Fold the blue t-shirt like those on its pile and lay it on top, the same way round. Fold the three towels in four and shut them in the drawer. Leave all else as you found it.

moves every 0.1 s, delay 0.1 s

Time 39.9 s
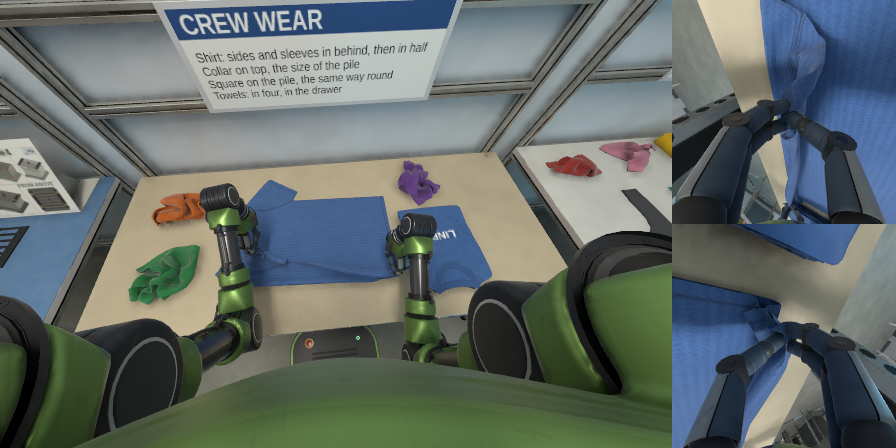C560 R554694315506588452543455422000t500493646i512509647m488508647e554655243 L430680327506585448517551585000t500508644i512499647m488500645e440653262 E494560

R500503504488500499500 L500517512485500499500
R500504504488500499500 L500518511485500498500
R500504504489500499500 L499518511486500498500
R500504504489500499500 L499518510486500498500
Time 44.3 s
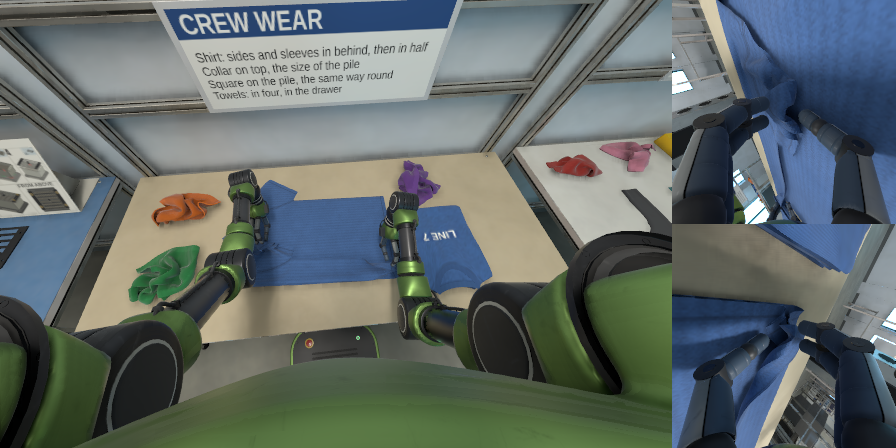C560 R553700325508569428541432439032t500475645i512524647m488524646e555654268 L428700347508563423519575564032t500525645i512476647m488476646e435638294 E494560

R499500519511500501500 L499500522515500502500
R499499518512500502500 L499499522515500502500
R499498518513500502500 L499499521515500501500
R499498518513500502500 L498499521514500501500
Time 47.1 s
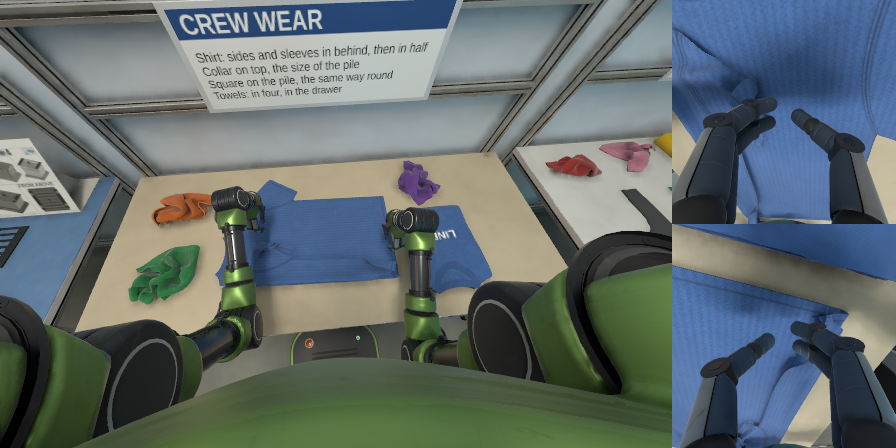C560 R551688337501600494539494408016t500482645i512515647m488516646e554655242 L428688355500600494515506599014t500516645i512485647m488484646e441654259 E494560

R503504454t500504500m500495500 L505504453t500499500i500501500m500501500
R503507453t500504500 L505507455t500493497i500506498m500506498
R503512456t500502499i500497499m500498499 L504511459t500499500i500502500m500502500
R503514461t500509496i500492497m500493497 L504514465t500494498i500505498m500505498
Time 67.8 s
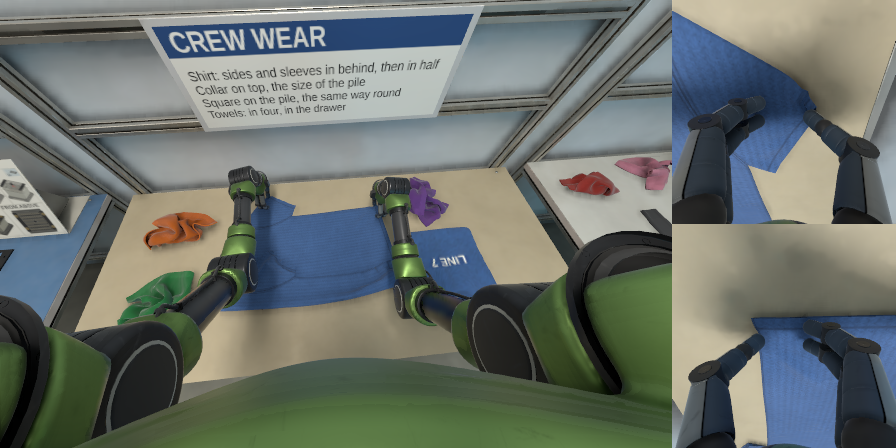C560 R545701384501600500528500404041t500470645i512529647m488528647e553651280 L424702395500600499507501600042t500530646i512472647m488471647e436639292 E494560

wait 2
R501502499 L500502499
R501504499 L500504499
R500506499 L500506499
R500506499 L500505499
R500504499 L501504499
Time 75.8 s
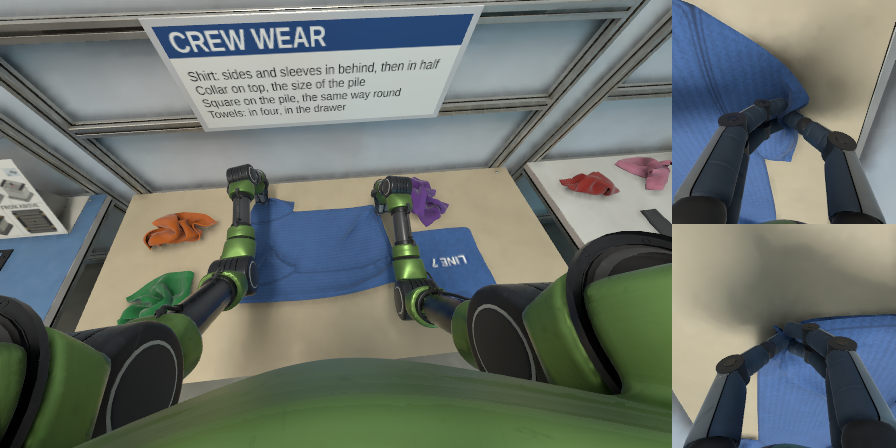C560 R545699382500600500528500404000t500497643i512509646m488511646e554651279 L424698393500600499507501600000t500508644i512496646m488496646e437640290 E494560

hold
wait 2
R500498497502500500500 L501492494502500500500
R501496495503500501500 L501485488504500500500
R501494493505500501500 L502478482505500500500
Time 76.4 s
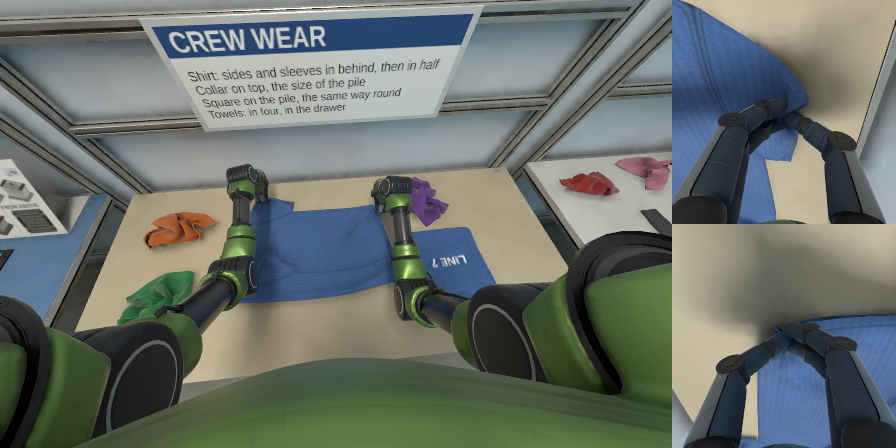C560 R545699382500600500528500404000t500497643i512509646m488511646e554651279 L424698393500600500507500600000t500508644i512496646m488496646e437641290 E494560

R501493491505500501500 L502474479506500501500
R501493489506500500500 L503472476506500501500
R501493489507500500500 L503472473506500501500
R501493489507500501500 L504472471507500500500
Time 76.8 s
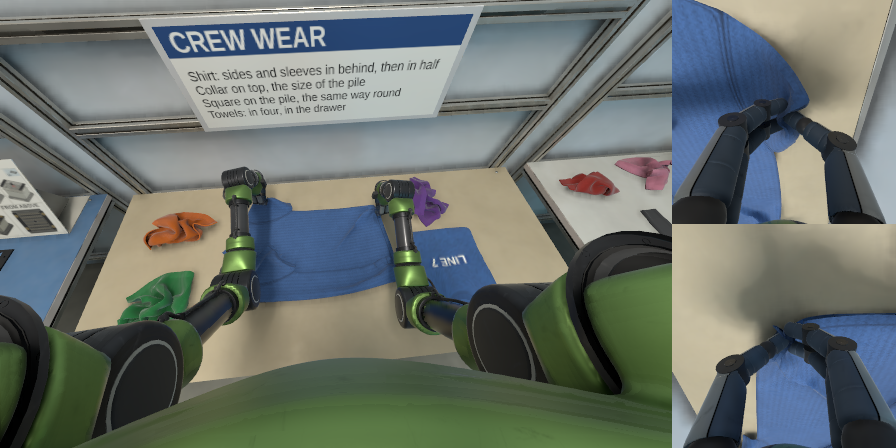C560 R546697380499600506528506404000t500497643i512509646m488510646e554653274 L425690387499600506507494600000t500508644i512496646m488496646e438646281 E494560

R501493488508500501500 L504473468507500500500
R501493487510500501500 L504474466510500501500
R501494486512500501500 L504476464512500501500
R502494487513500501500 L505478463513500501500
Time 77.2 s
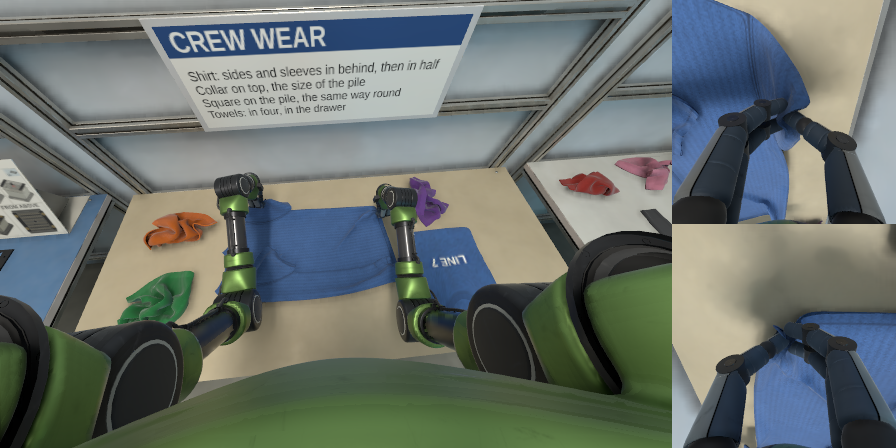C560 R546695377498599515527515405000t500497643i512509646m488510645e554654266 L426681378499599515507485599000t500508644i512496646m488496646e440651269 E494560

R502495487513500501500 L505480463513500501500
R502496487513500502500 L504483465512500501500
R501497488512500502500 L504486467512500501500
R501497490511500501500 L503488469511500501500
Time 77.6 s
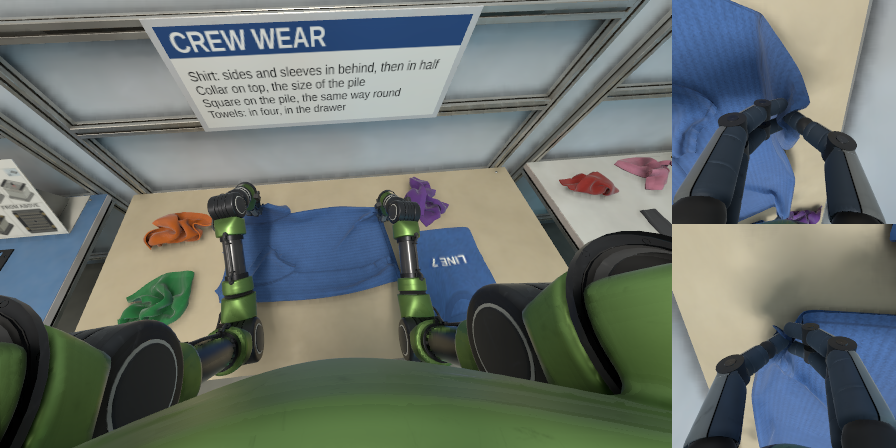C560 R546693373497596529527529408000t500497643i512509646m488510645e555656255 L428675367497595530508471595000t500508644i512496646m488496646e442655253 E494560

R501497491510500501500 L503490472509500501500
R501498493 L502494481506500501500
L501497490
hold
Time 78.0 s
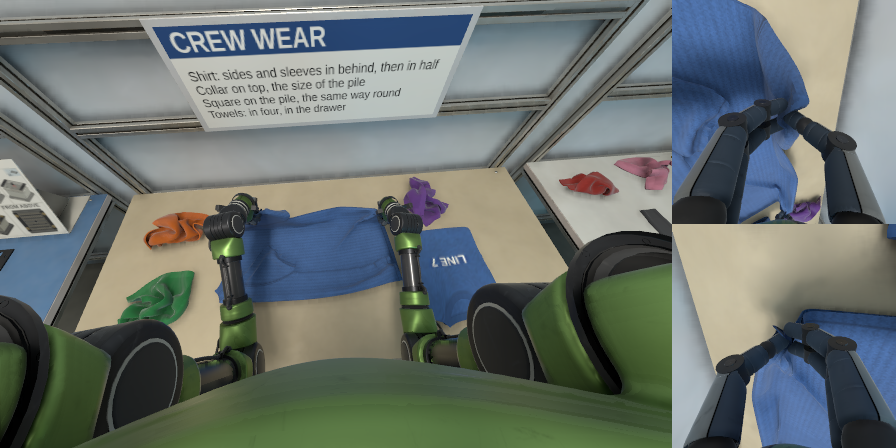C560 R546692371496592539527539412000t500497643i512508646m488510645e555656247 L428671358496592540508461592000t500508644i512496646m488496646e445656240 E494560

hold
hold
hold
hold
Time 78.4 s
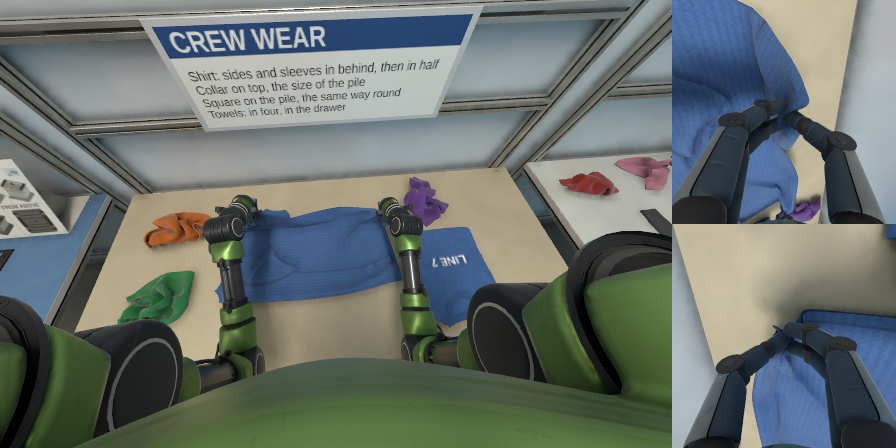C560 R547692370495591540527540412000t500497643i512508646m488510645e555656246 L428671357496591541508460591000t500508644i512496646m488496646e445656238 E494560

hold
R500499498
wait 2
R500499499
hold
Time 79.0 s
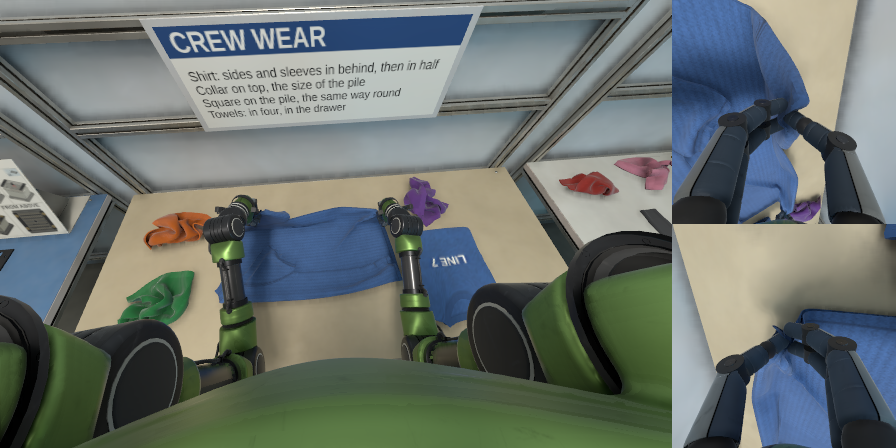C560 R547692370495591540527540412000t500497643i512508646m488510645e555656246 L428671357496591541508460591000t500508644i512496646m488496646e445656238 E494560

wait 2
R500499501 L500499500 B499500500
R500499502 L500499502 B497500500
R500499503 L500499503 B496500500
R500499504 L500499504 B495500500
R499499507 L500499506 B494500500
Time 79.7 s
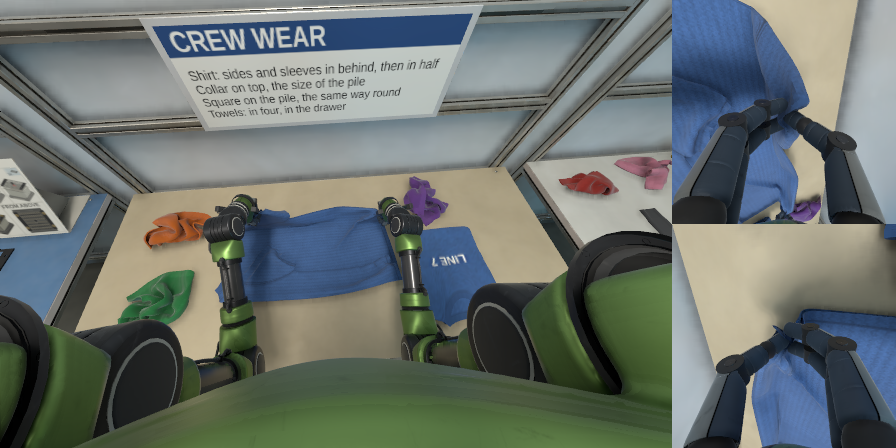C560 R547692371495591540527540412000t500497643i512508646m488510645e555656247 L428671358496591541508460591000t500508644i512496646m488496646e445656239 E494560

R499499509 L499500509 B492500500
R499499510 L499499510 B491501500
R500500511 L499499511 B490501500
R499499512 L499499512 B489500500
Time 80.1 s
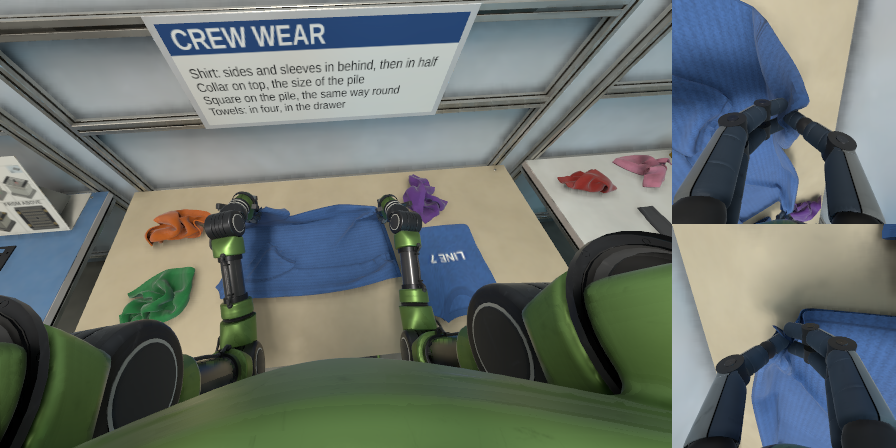C560 R546692374495591540527540412000t500497643i512508646m488510645e555656250 L428671361496591540508460591000t500508644i512496646m488496646e444656242 E494560

R499499514 L499499514 B488500500
R499499515 L500499515 B488500500
R499499517 L499499517 B487500500
R499499518 L499499518 B486500500
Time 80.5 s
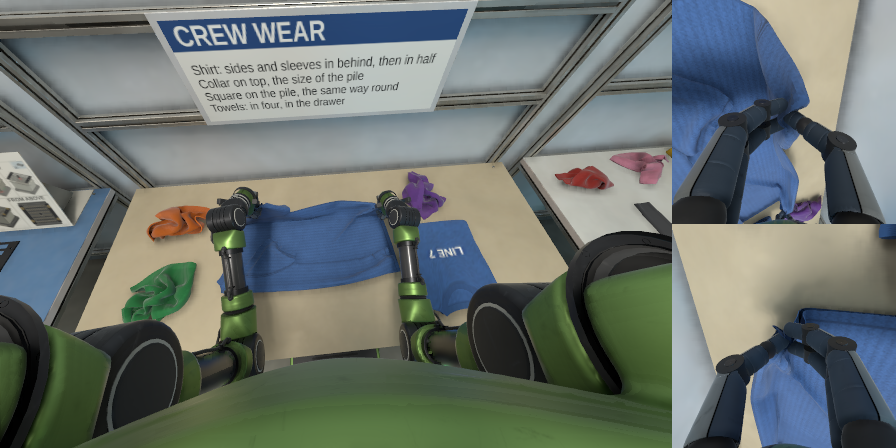C560 R546692379495591540527540412000t500497643i512508646m488510645e555656254 L428671365496591540508460591000t500508644i512496646m488496646e444655246 E494560

R499499518 L499499518 B485501499
R499499518 L499499518 B485501499
R499499519501500500500 L499499519 B484501500
R499499520 L499499520 B484500500
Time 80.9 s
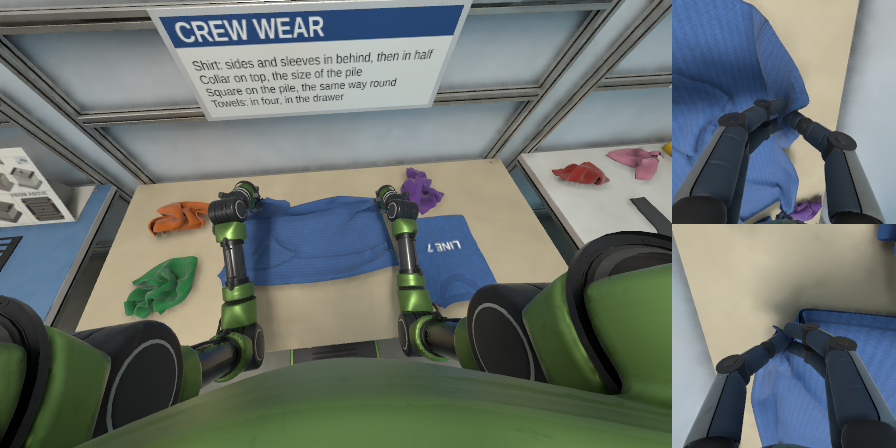C560 R545692385495591540527540412000t500497643i512508646m488510645e554655260 L428671372496591540508460591000t500508644i512496646m488496646e443655252 E494560

R499499521 L499499521 B483500500
R499499521 L499499521 B483500500
R499499521 L499499521 B483501500
R498499520 L498499520 B484501500
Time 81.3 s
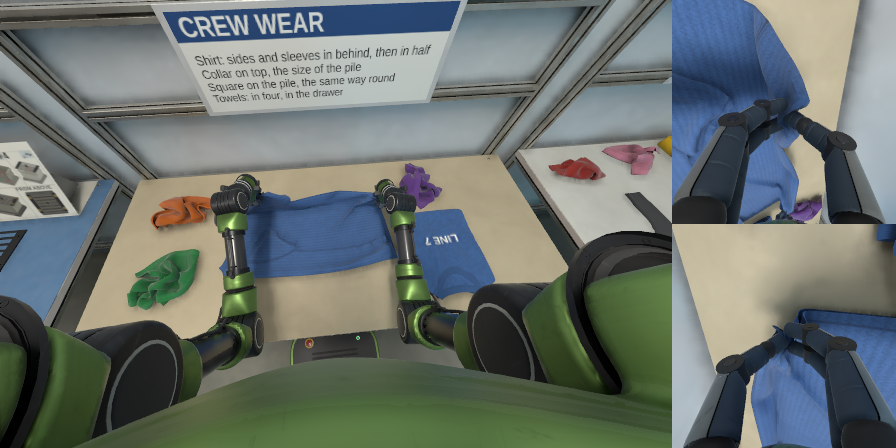C560 R545692392495591541527540412000t500497643i512508646m488510645e554654267 L427671379496591540508460591000t500508644i512496646m488496646e442654259 E494560

R498499521 L498499521 B484500500
R498499521 L498499521 B484500500
R499499520 L499499520 B484501500
R499498519 L499498519 B484501500
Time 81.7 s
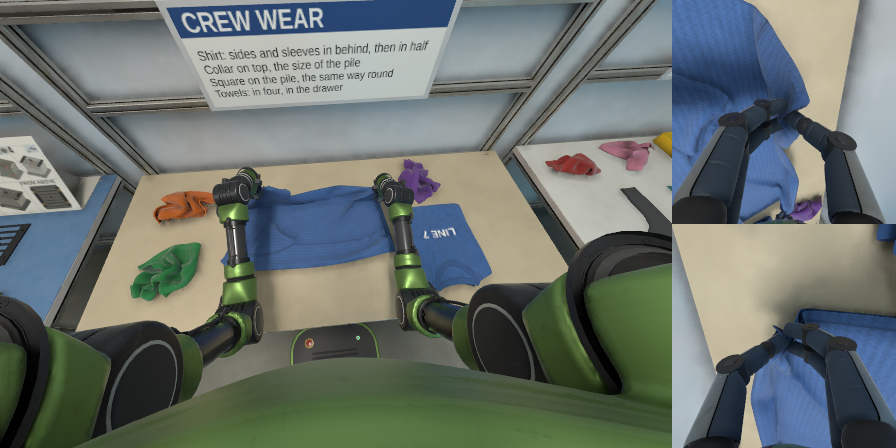C560 R545692399495591541527540412000t500497643i512508646m488510645e554653274 L427671386496591540508460591000t500508644i512496646m488496646e441652265 E494560

R498498518 L498499518 B485500500
R498499518 L498498518501500500500 B486500500
R499500517 L499499517 B487500500
R499500517 L499499517 B487500499
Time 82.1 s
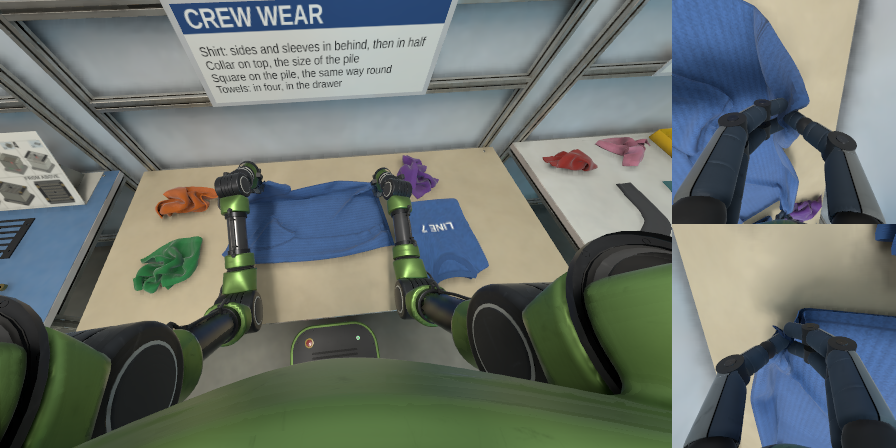C560 R544692406495591541527540413000t500497643i512508646m488510645e554651281 L426671393496591541508460591000t500508644i512496646m488496646e440650271 E494560

R499499515 L499499515 B488500499
R499498513 L499499514 B489501500
R499498512 L499499512 B490501500
R499499511 L499499511 B491500500
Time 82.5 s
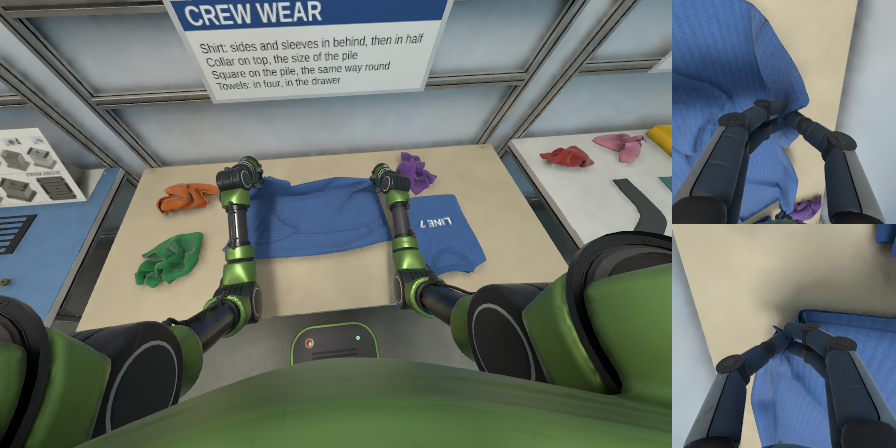C560 R544692411495591541527540412000t500497643i512508646m488510645e553649286 L426671398496591541508460591000t500508644i512496646m488496646e439648276 E494560

R500499510 L500499509 B493500500
R500499508 L500499508 B494500500
R500500506 L500499507 B495500500
R500499505 L500499505 B496500500
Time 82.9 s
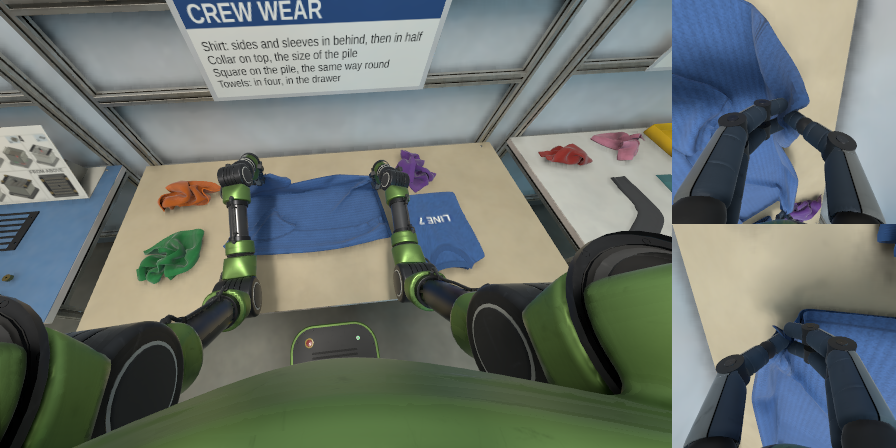C560 R544692415495591541527540413000t500497643i512508646m488510645e553647290 L426671402496591541508460591000t500508644i512496646m488496646e439647279 E494560

L500499503 B497500500
R500499502
R500499500
hold
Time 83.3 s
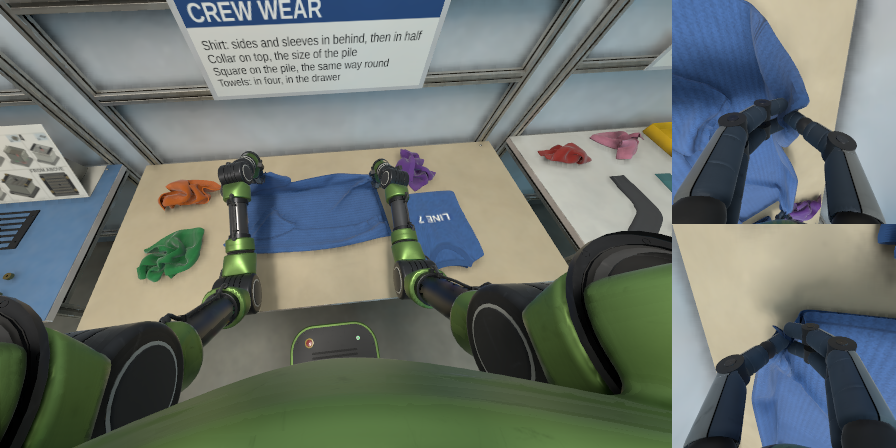C560 R544692416495591541527540413000t500497643i512508646m488510645e553647291 L426671403496591541508459591000t500508644i512496646m488496646e439646281 E494560

hold
hold
hold
hold
hold
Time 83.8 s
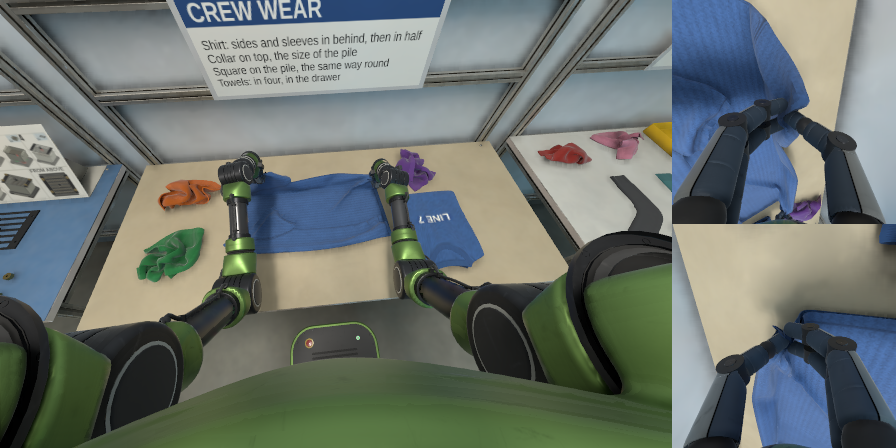C560 R543692416495591541527540413000t500497643i512508646m488510645e553647291 L426671403496591541508459591000t500508644i512496646m488496646e439646280 E494560

hold
R500499498502500500500 L500502495503500500500
R500499497505500500500 L500505490505500501500
R500500495507500501500 L501508485507500501500
R500500494508500501500 L501509483509500501500
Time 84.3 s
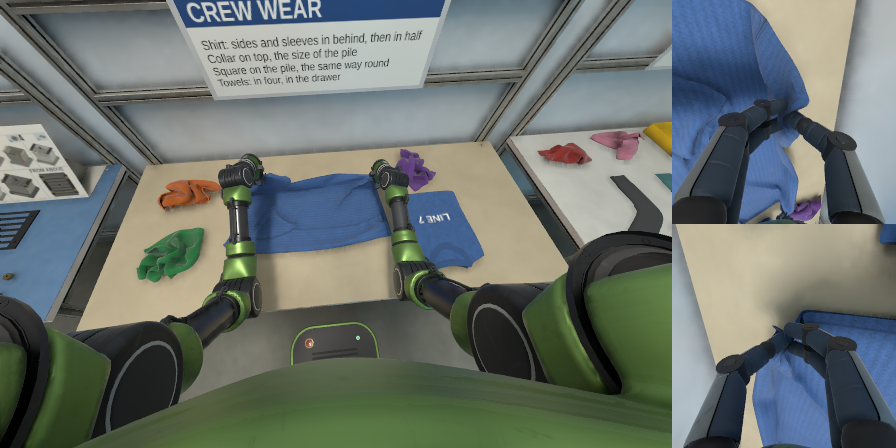C560 R544692416495590543527543414000t500497643i512508646m488510645e553647290 L425672401495590544508457590000t500508644i512496646m488496646e439647278 E494560

R500501494509500501500 L501512481510500501500
R500502494509500501500 L501514480511500501500
R500502494510500501500 L501516479511500501500
R500503493511500501500 L501517478512500501500
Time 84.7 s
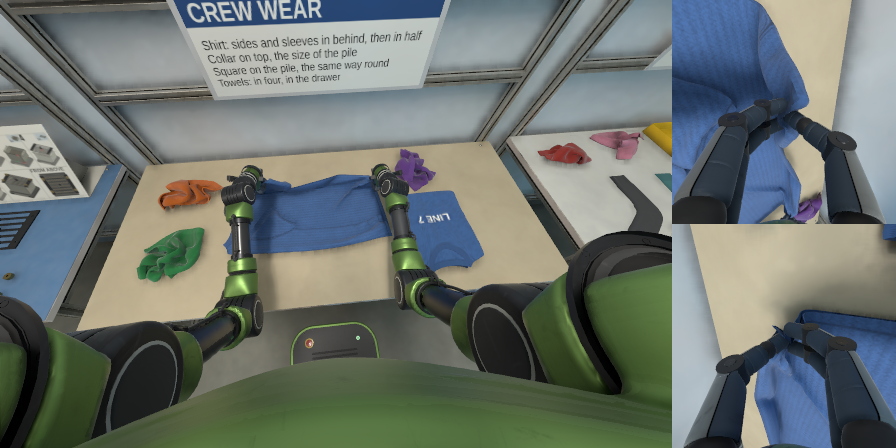C560 R543692414494585552526551418000t500497643i512508645m488510645e554649285 L426676396494584553509447584000t500508644i512496646m488496646e440651268 E494560

R500503492512500501500 L502517477513499501500
R501503492512500501500 L502518477513499501500
R501503492511500501500 L503519477513500501500
R501504493510500501500 L502519477512500501500
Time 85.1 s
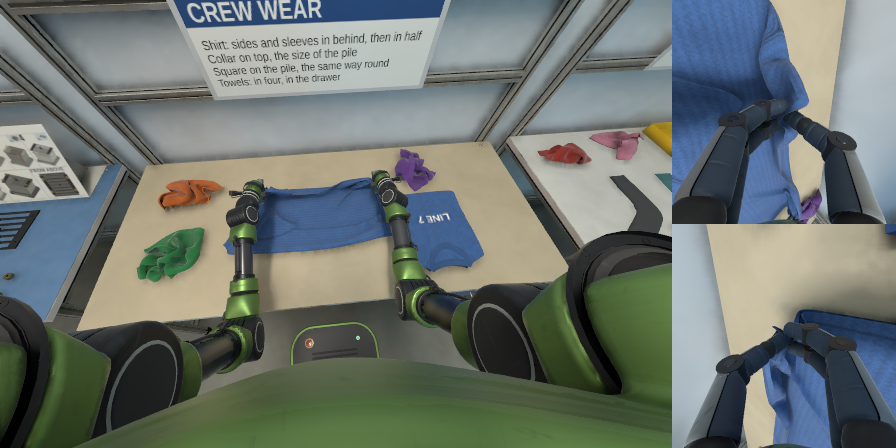C560 R543693413493578563526562426000t500497643i512508645m488510645e554651279 L427682389493576565509436576000t500508644i512496646m488496646e442654256 E494560

R501505494508500501500 L502518480510500501500
R501504494507500501500 L501515483508499501500
R502503495506501501500 L501514485507499501500
R501504495506500501500 L501513485507500501500
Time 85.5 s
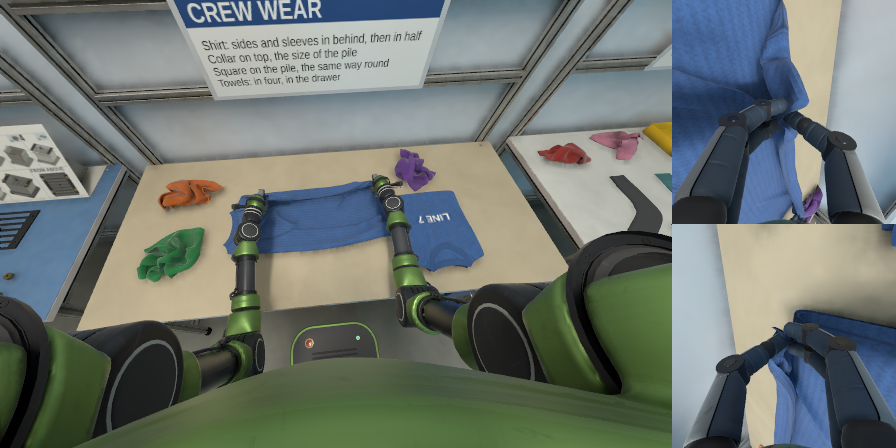C560 R543695411492571570525569432000t500497643i512508645m488510645e554652276 L427688384493568573510428568000t500508644i512496646m488496646e444655246 E494560

R500504495506500500500 L501512486507500501500
R501504495506500500500 L501512486507500501500
R500504495506500500500 L501513486507500501500
R501505495506500501500 L501514485508499501500
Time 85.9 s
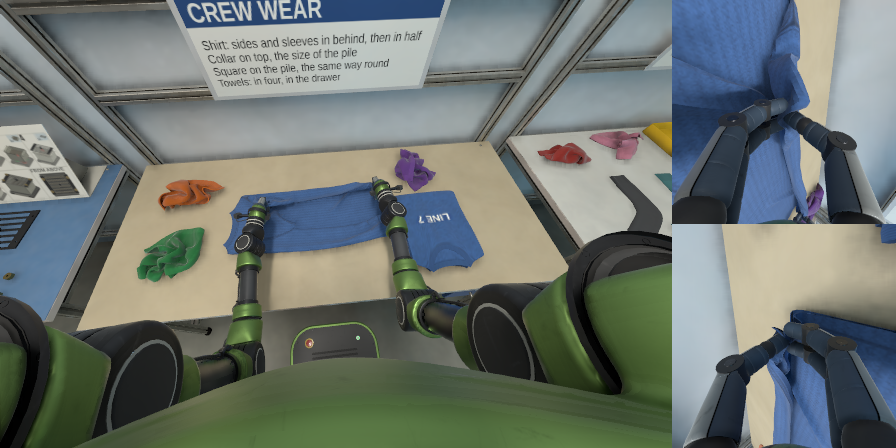C560 R543697410492567574525573437000t500497643i512508645m488510645e554653273 L428692379492562578511423563000t500508644i512496646m488496646e445656241 E494560

R501505495506500501500 L501515485508500501500
R502505496506500501500 L500513486507499501500
R501503497 L499509490505499501500
R501501498503501500500 L499505494503499500500
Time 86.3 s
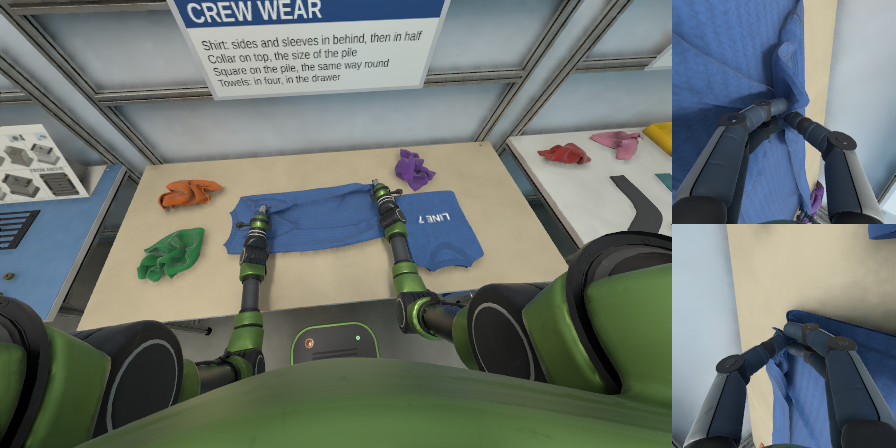C560 R544698409491562578524578442000t500497643i512508645m488510645e554653272 L428697375491556582512418557000t500508644i512496646m488496646e445656237 E494560

hold
hold
L500499499
hold
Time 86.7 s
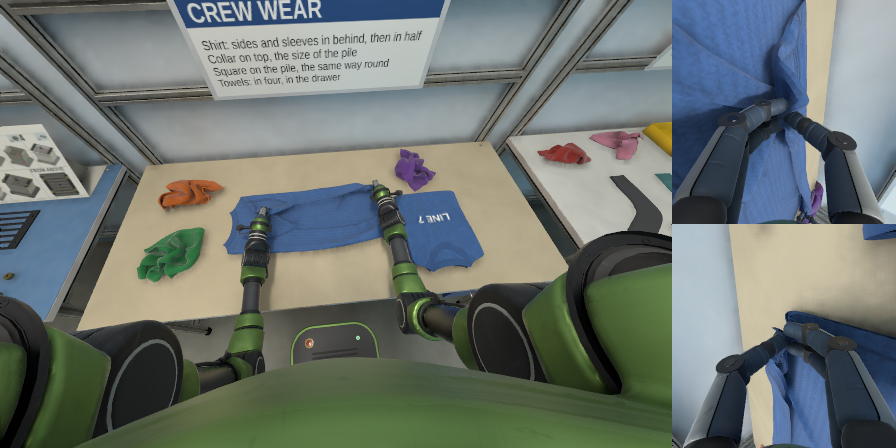C560 R544699409492560579524579443000t500497643i512508645m488510645e554653272 L428698374491555583511417555000t500508644i512496646m488496646e445656237 E494560

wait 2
R501499495 L500499497
R501499491 L501499495
R501499487 L501500492
R502499485 L501500491
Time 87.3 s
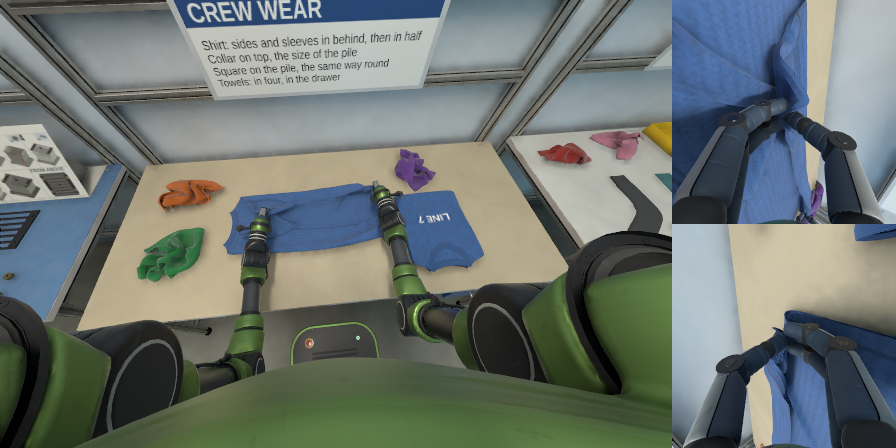C560 R544699407492560579524579443000t500497643i512508645m488510645e554654270 L428698373491555583511417555000t500508644i512496646m488496646e445656236 E494560

R502500484 L501500490
R502500483 L501500489
R502500483 L501501489
R502500483 L501500490
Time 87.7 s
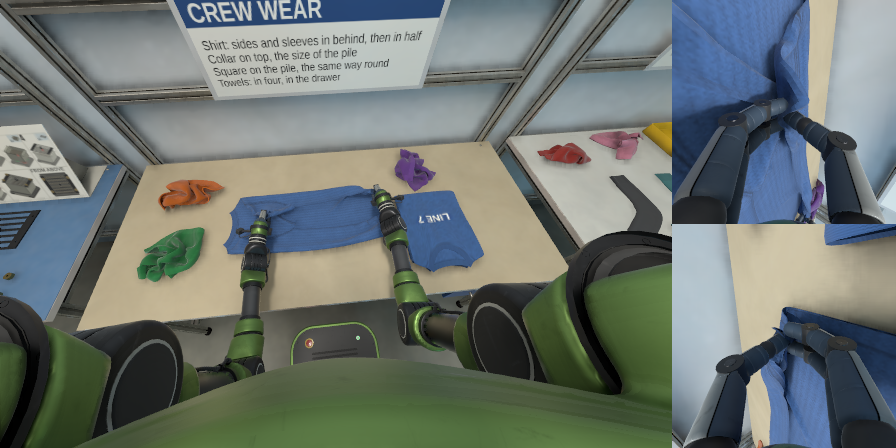C560 R545699402492560579524579443000t500497643i512508645m488510645e554655266 L428698370491555583511417555000t500508644i512496646m488496646e446655233 E494560

R502499484 L501500491
R501500486 L501500492
R501499491 L500500494
hold
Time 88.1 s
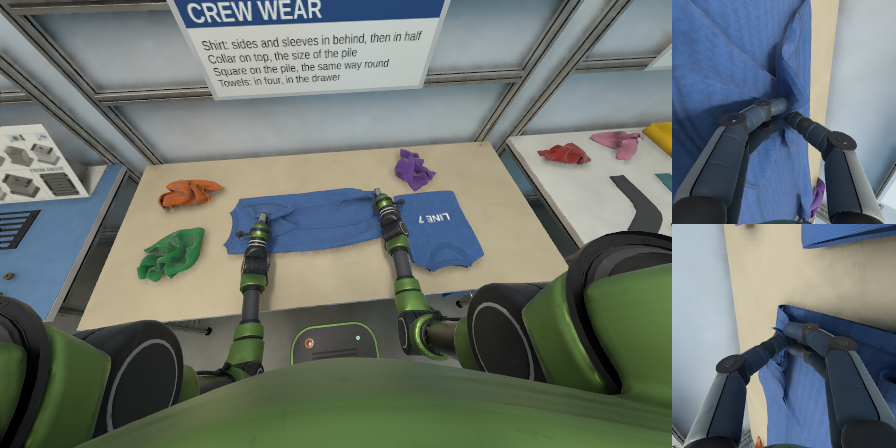C560 R545699398492560579524579443000t500497643i512508645m488510645e555655261 L429698368491555583511417555000t500508644i512496646m488496646e446655231 E494560

hold
hold
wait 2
R500499498 L501500496
R500500497 L501500492
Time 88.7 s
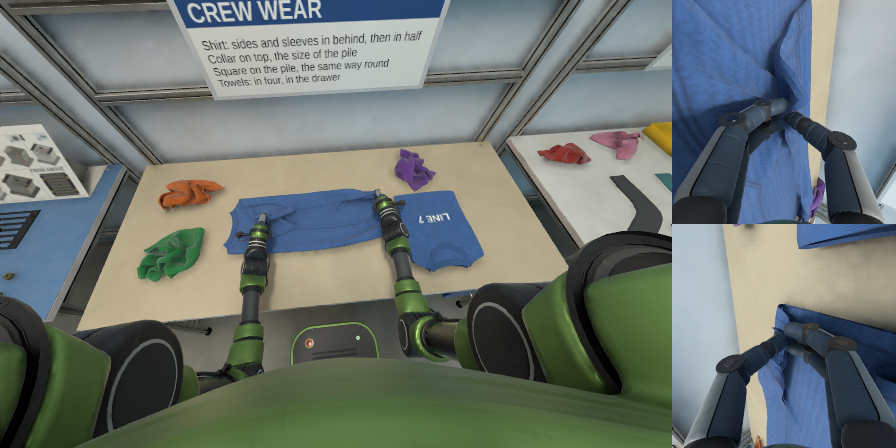C560 R545699397492560579524579443000t500497643i512508645m488510645e555655259 L429699367491555583511417555000t500508644i512496646m488496646e447655230 E494560

R500500496 L501500490
R500500496 L501500489
hold
L501499495
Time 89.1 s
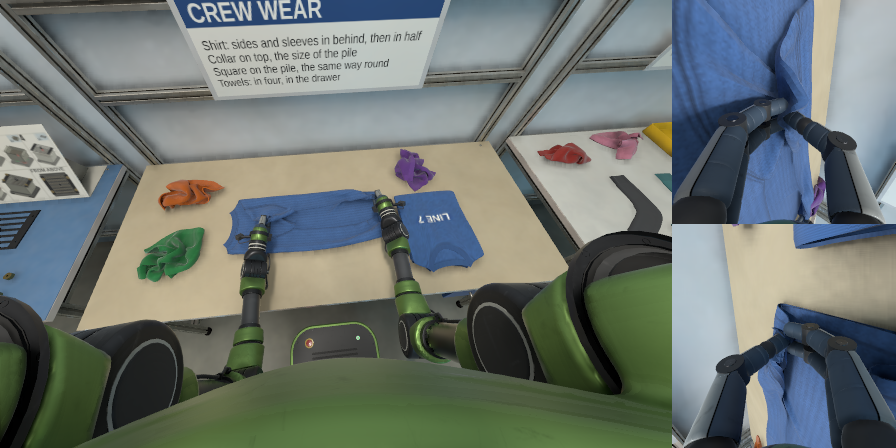C560 R545699396492560579524579443000t500497643i512508645m488510645e555655259 L429699365491555583511417555000t500508644i512496646m488496646e447655228 E494560

hold
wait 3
Rt500522485i500482490m500482491 Lt500476485i500521488m500519489
Rt500501496i500498497m500497497 Lt500495495i500501496m500500496
R501499498499500500500t500481502i500514501m500513501 L500500498499500500500t500515501i500483500m500482500
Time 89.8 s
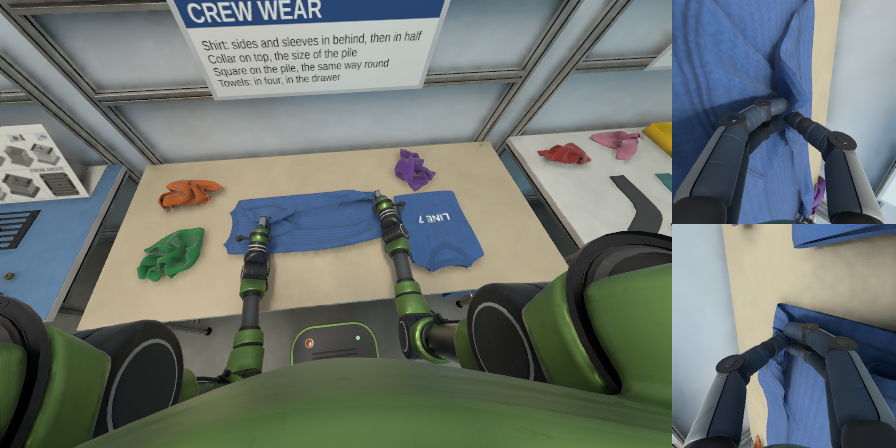C560 R545699396492560579524579443000t500497643i512508645m488510645e555655259 L429699364491555583511417555000t500508644i512496646m488496646e447655227 E494560

R501499497t500476503i500518502m500517502 L500500497t500520502i500478501m500478501
Rt500475503i500519502m500518502 L500499497t500522503i500477501m500478502
R500499496498500500500t500488501i500510501m500509501 L500499496498500500500t500511501i500488501m500489501
R500499495497500500500t500497500i500503500m500503500 L500499495497500500500t500503500i500497500m500497500
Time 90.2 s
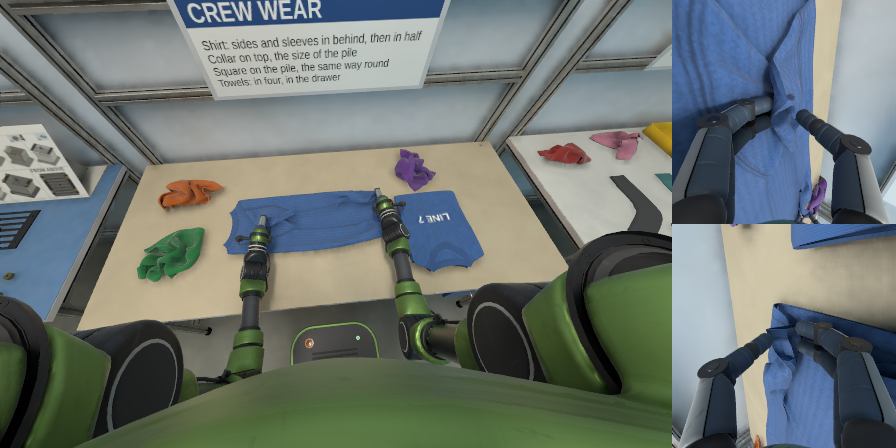C560 R545699396492561579524578442025t500479645i512521646m488522646e555655258 L429699363491555583511418556025t500522645i512480646m488480646e447655227 E494560

R500499493496500500500 L501498494495500500500t500499500
R501498492495500499500m500499500 L501498492494500499500
R501497490495500499500 L502497490493501499500
R502495489494500499500 L501496489493500499500
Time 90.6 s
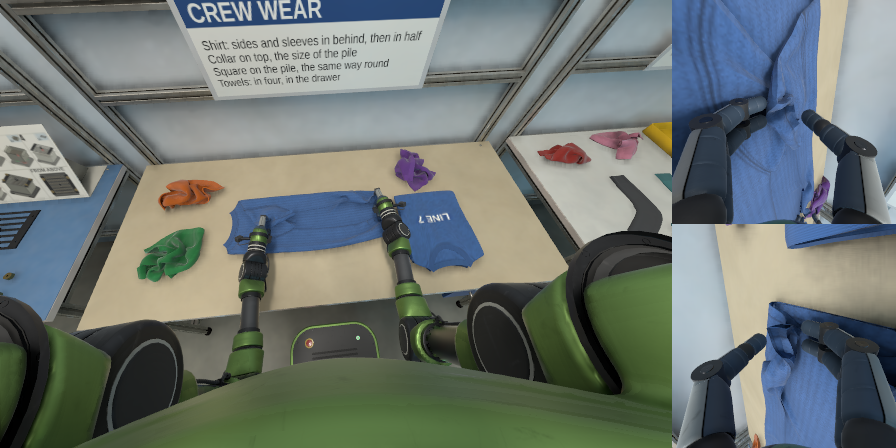C560 R545699394492564576524575439038t500472645i512527647m488527647e555656257 L429699362491559580511421560038t500528645i512473647m488474646e448654225 E494560

R501494490494500500500 L501495489492500499500
R501494491493500500500 L501495490492500499500
R501494491492500499500 L501494492492500499500
R501493491492500499500 L500492492492500499500
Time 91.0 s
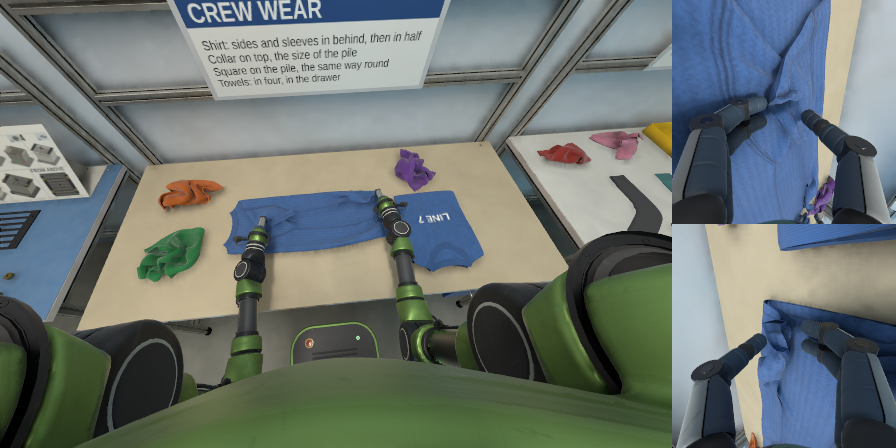C560 R546698391492570571525571434037t500472645i512527647m488526647e555656254 L430698358492566575511426567037t500528645i512473647m488474646e448654222 E494560

R501491492492500499500 L500491492491500499500
R501490492492500499500 L500491492491500499500
R501489493491500499500 L500490492490499499500
R501488494490500499500 L500488493488499499500
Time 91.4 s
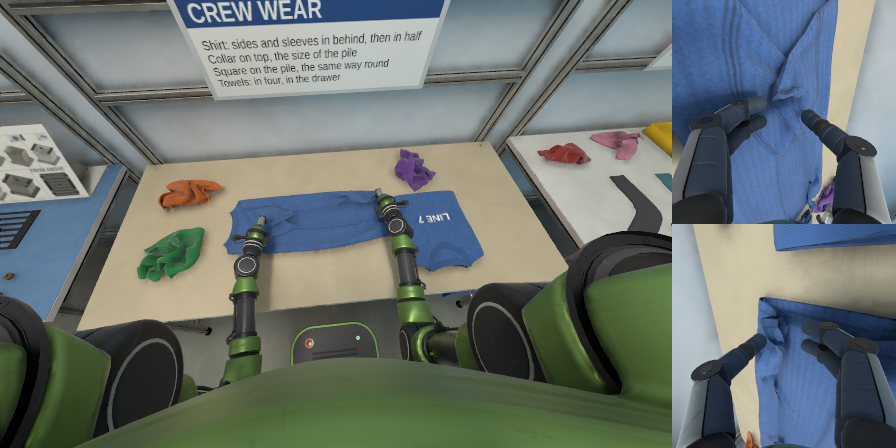C560 R546696388493576565526564428037t500472645i512527647m488526647e555656253 L430695356493573568510433573037t500528645i512473647m488474646e448654221 E494560

R501485495489500499500 L500486494487499499500
R501483497489501499500 L499484495487499498500
R501483498489501499500 L499483496487499498500
R501483498489501499500 L499483497488499499500
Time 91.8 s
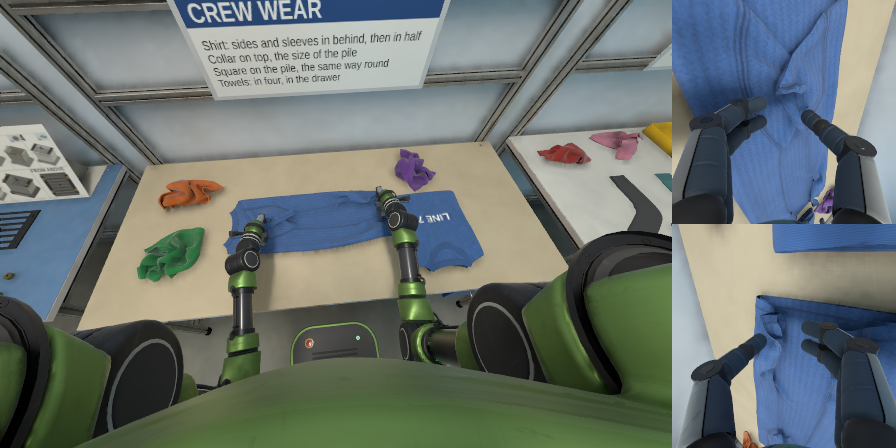C560 R546691386494583555527555421037t500472645i512527647m488526647e555656255 L431691354494582557509443582037t500528645i512473647m488474646e448654222 E494560

R501482499490500499500 L499483497488499499500
R501482499491500499500 L499484498490500499500
R501486499493500499500 L499486499492500499500
R500491499
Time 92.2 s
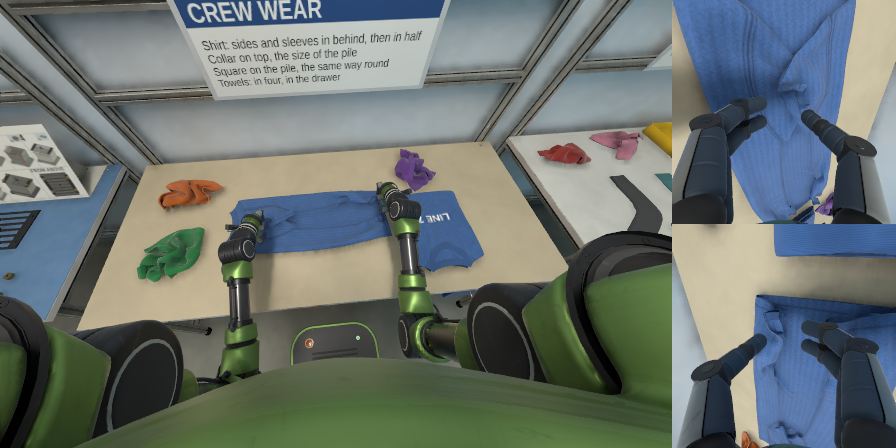C560 R546686386495589545527545415037t500472645i512527647m488526647e555655260 L430686353495589546508454589037t500528645i512473647m488474646e447655227 E494560

hold
hold
hold
hold
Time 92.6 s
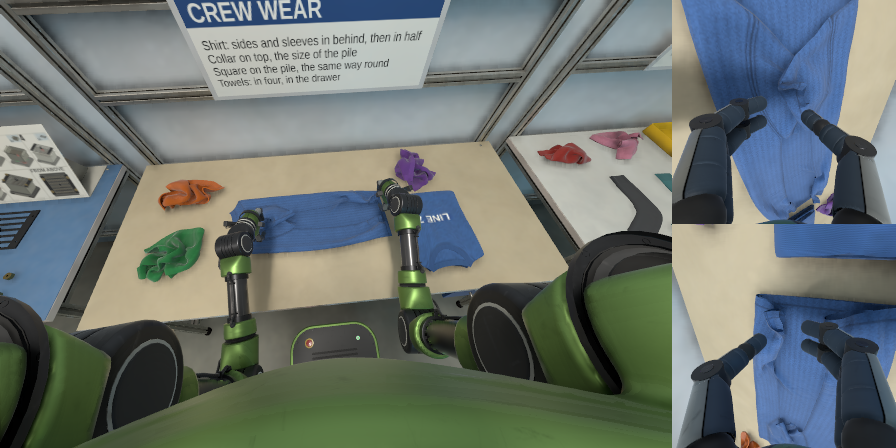C560 R546684385495591542527542413037t500472645i512527647m488526647e555655261 L430684353495590542508458590037t500528645i512473647m488474646e447655229 E494560

R500497499 L500497499
R500490499e500491501 L500491499e500491501
R500481499e500482501 L500481499e500482501
R500472499e500475501 L500473499e500475501
R501469499e500473501 L500469499e500473501
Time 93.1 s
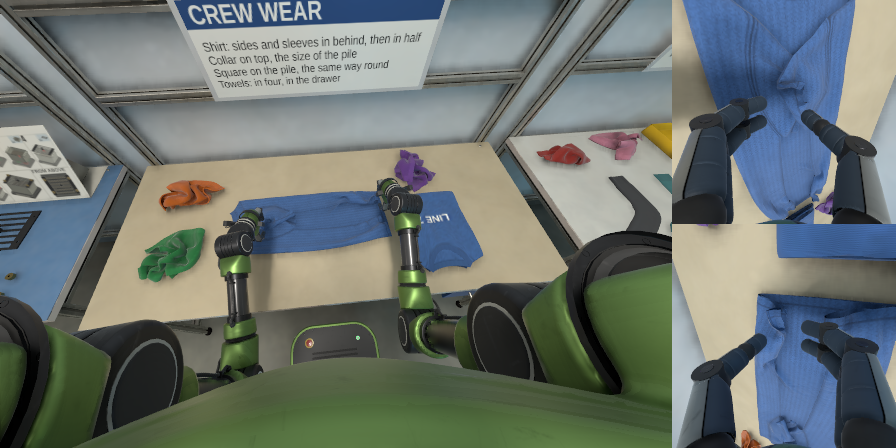C560 R546684385495591542527541413037t500472645i512527647m488526647e555655261 L430684353495591542508458590037t500528645i512473647m488474646e447655229 E494560

R501470499e500473501 L500470499e500473501
R500475499e500473500 L500475499e500473500
Re500481500 Le500481500
R500493499
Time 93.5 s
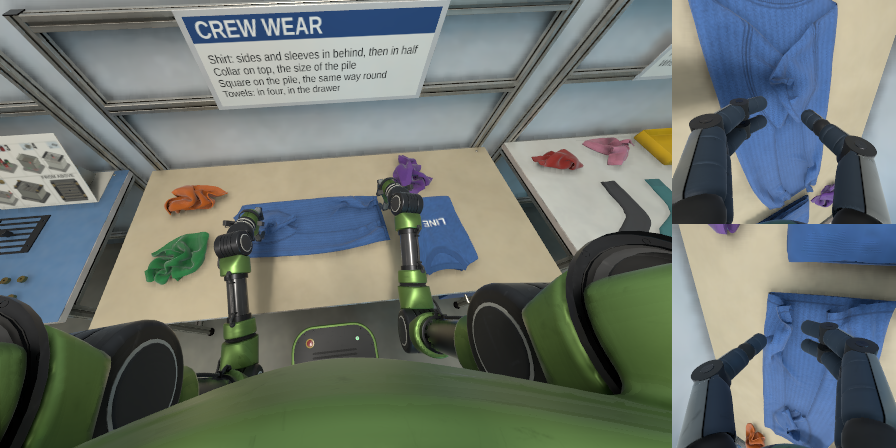C560 R547683385495591542527542413037t500472645i512527647m488526647e555655262 L430683353495590542508458590037t500528645i512473647m488474646e447655230 E494560

R500498499
hold
hold
B501499502
B504498511
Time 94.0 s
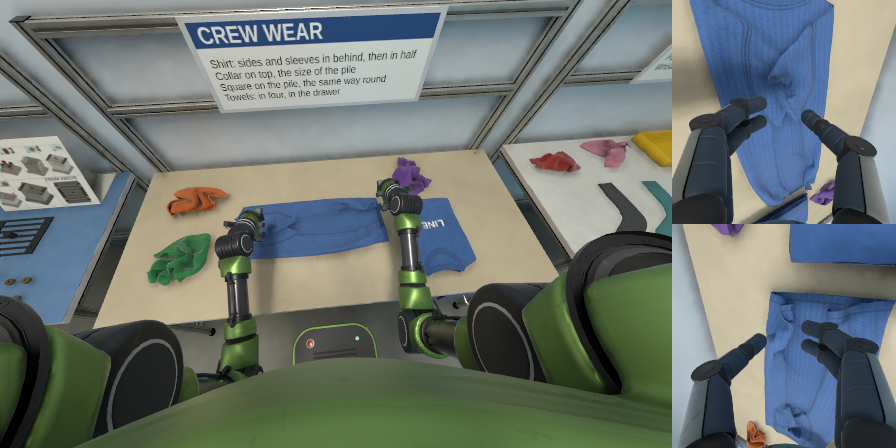C560 R546684385495591542527542413037t500472645i512527647m488526647e555655261 L430684353496590542508458590037t500528645i512473647m488474646e447655229 E494560

B508496524
B512493537
B516490547
B520489557
